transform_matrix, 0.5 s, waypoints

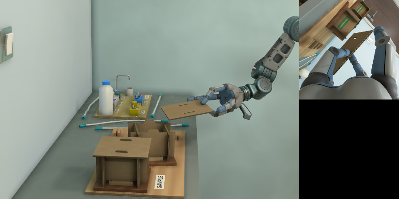R 668 99 163, 81 58 -13, 14 2 99, 0, tips 0 -9 156, 97 0 156, 0 8 157, -98 0 156. Base. Camera 651 1870 651, 12 -96 -26, -99 -13 1
matrix: -0.576 0.141 0.805 0.668 0.815 0.024 0.579 0.099 0.063 0.990 -0.129 0.163; gripper: 0.000; thumb: 0.000 -0.009 0.156; index: 0.097 0.000 0.156; middle: 0.000 0.008 0.157; ring: -0.098 0.000 0.156
base: 0.000 0.000 0.000

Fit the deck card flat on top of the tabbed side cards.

matrix: -0.558 -0.031 0.829 0.744 0.829 -0.006 0.559 0.191 -0.013 0.999 0.029 0.144; thumb: 0.000 0.011 0.143; index: 0.098 0.000 0.156; middle: 0.000 -0.023 0.132; ring: -0.097 0.000 0.156
